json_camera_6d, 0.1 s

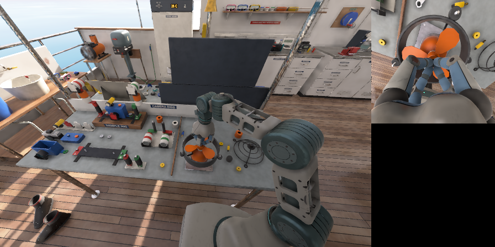R 87 99 681, 0 71 71, 89 32 -32, 8, tips 0 -13 158, 14 0 158, 0 14 158, -13 0 158. Base. Head 9 45. Camera 736, 0 -71 -71
{"arm": {"position": [0.087, 0.099, 0.681], "rotation": [0.455, -0.630, 0.630, 0.891, 0.324, -0.320], "gripper": 0.008, "thumb": [0.000, -0.013, 0.158], "index": [0.014, 0.000, 0.158], "middle": [0.000, 0.014, 0.158], "ring": [-0.013, 0.000, 0.158]}, "base": [0.000, 0.000, 0.000], "head": [0.162, 0.785]}

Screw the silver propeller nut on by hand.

{"arm": {"position": [0.087, 0.101, 0.682], "rotation": [0.455, -0.629, 0.630, 0.890, 0.323, -0.321], "gripper": 0.000, "thumb": [0.000, -0.011, 0.157], "index": [0.009, 0.000, 0.156], "middle": [0.000, 0.007, 0.155], "ring": [-0.010, 0.000, 0.156]}, "base": [0.000, 0.000, 0.000], "head": [0.162, 0.785]}
